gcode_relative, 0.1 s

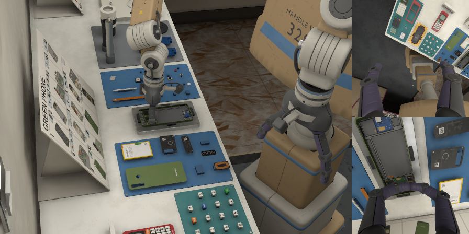R 251 -392 32, 1 2 -100, 70 71 2, 0, tips 0 -7 129, 0 6 130. L 386 136 416, 0 0 -100, 0 -100 0, 126, tips 0 75 146, 0 -74 147. Base. Camera 1002 404 1096, -53 -49 -69, -72 69 6

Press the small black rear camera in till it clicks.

T1 G91 G1 X0.0 Y0.0 Z0.0 A0.0 B0.0 C0.0 S0.5
